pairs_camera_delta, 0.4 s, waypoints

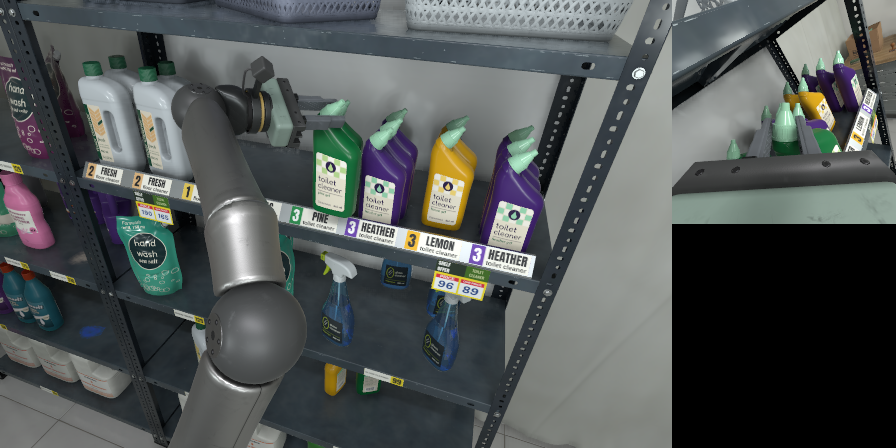R -4 -191 713, 90 -10 43, 31 84 -45, 30. Base. Camera 1240, 3 -84 -54

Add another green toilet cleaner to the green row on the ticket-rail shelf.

position x=-14 y=-31 z=+92 rotation rx=+0.3 ry=-3.9 rz=-3.2 grip=-10 | base forward=+0 left=+0 turn_left=+0.0
